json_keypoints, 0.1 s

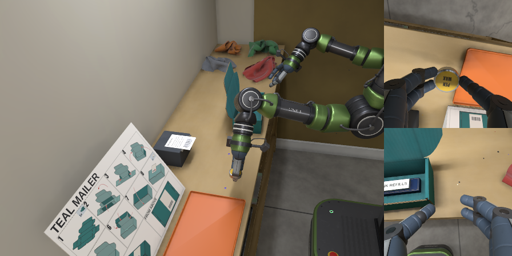R 496 -219 966, 64 0 -77, 3 -100 3, 39, tips 0 -29 145, 12 27 146, -12 28 147. L 547 383 952, 13 1 -99, -6 100 0, 33, tips 0 25 145, 12 -24 146, -12 -26 147. Base. Camera 388 1133 1674, 30 -76 -58, -95 -30 -10
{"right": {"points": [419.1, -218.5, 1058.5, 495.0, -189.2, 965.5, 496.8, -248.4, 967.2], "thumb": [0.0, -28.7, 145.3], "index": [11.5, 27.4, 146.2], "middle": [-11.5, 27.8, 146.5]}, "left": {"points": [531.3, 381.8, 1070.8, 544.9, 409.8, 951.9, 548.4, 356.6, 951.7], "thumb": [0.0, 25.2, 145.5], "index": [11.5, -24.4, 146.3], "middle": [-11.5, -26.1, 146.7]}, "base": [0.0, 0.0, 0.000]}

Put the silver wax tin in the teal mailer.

{"right": {"points": [419.2, -218.2, 1058.6, 495.1, -189.0, 965.5, 496.9, -248.0, 967.2], "thumb": [0.0, -29.2, 144.7], "index": [11.5, 27.5, 146.1], "middle": [-11.5, 27.8, 145.8]}, "left": {"points": [513.8, 321.0, 1093.8, 535.9, 341.7, 976.1, 538.4, 303.4, 976.1], "thumb": [0.0, 17.0, 143.4], "index": [11.5, -18.5, 144.6], "middle": [-11.5, -18.1, 144.7]}, "base": [0.0, 0.1, 0.000]}
